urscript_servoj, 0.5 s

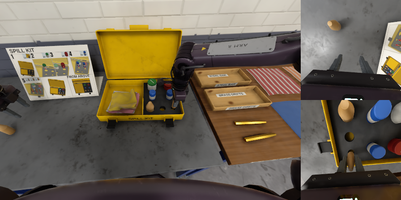R joints 114 26 -124 96 -65 18 68, 504 -128 85, 0 0 -100, 100 1 0, 22. L joints 123 69 -141 59 -79 20 -12, 442 627 104, 0 0 -100, 100 2 0, 53. Torso joints 725. Base. Head 0 52. Camera 132 3 579, 62 0 -79, 0 -100 0
servoj([1.9811, 0.4476, -2.1624, 1.6824, -1.1282, 0.3170, 1.1860]) # right
rq_move(205) # right
servoj([2.1537, 1.1976, -2.4620, 1.0222, -1.3828, 0.3500, -0.2166]) # left
rq_move(133) # left
set_torso([0.725])
set_base([0.000, 0.000, 0.0000])
set_head([-0.0003, 0.8990])

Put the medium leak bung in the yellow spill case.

servoj([1.9793, 0.4476, -2.1634, 1.6814, -1.1267, 0.3159, 1.1854]) # right
rq_move(216) # right
servoj([2.0584, 1.2151, -2.4074, 0.7808, -1.4188, 0.3793, -0.4568]) # left
set_torso([0.726])
